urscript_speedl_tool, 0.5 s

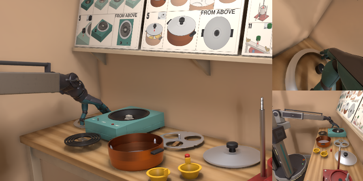R -231 510 1767, 2 100 2, 71 -3 71, 93, tips 14 -17 118, 23 121 110, 4 111 121, -14 123 111, -29 112 91. Base. Camera 520, -2 22 98, 100 8 0

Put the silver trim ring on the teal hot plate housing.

speedl(in_tool([-0.001, -0.006, -0.038, -0.60, 0.00, -0.01]), a=5)
rq_move(0)
set_thumb([0.000, 0.000, 0.000])
set_index([0.000, 0.000, 0.000])
set_middle([0.000, 0.000, 0.000])
set_ring([0.000, 0.000, 0.000])
set_little([0.000, 0.000, 0.000])
set_base([0.000, 0.000, 0.000])
